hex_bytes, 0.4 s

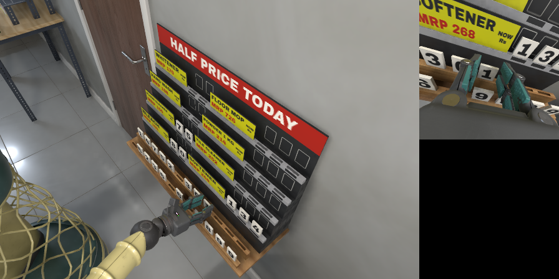R -30 897 491, 72 34 60, 64 0 -77, 44. Base. Camera 989, 0 74 67, 100 1 0

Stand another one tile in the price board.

7D97F58988008008009B6800800800
